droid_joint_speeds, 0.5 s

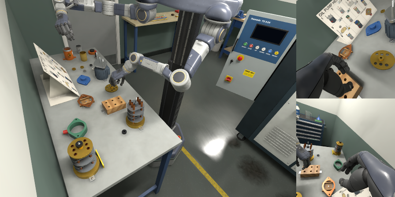R joints 83 85 -77 49 133 -97 -63, 423 -500 1212, -3 42 -91, 74 62 26, 16, tips 14 31 125, 24 62 126, 6 62 125, -10 40 66, -21 39 59. L joints -9 52 -89 83 24 -59 57, 345 -217 964, -4 -7 -100, -69 72 -2, 28, tips 14 -25 124, 24 -68 125, 6 -68 125, -10 -40 66, -21 -39 60. Torso joints 735. Base. Camera 958 414 1613, -64 -40 -66, -59 81 8

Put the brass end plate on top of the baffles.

[0.00, 0.00, 0.00, 0.00, 0.00, 0.00, 0.00, 0.83, 0.000, 0.000, 0.000, 0.000, 0.000, 0.000, 0.000, 0.000, 0.000, 0.000, 0.000, 0.000, 0.000, 0.000, 0.000, -0.84, 0.12, 0.11, -0.81, 0.12, 0.38, -0.09, 0.71, 0.000, 0.000, 0.000, 0.000, 0.000, 0.000, 0.000, 0.000, 0.000, 0.000, 0.000, 0.000, 0.000, 0.000, 0.000, -0.001, 0.000, 0.000, 0.000]
